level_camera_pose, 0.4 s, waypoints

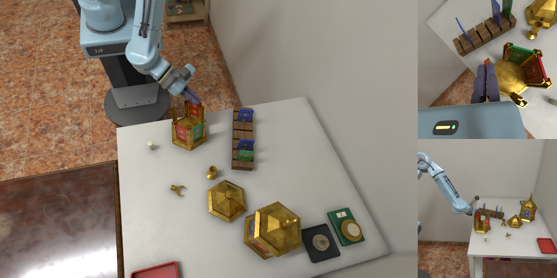R -14 569 445, 75 56 -34, -41 0 -91, 2. Camera 707, 4 88 48, 100 -5 0
R497642361575556466459500409002

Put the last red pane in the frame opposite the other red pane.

R497647361575556466459500409000
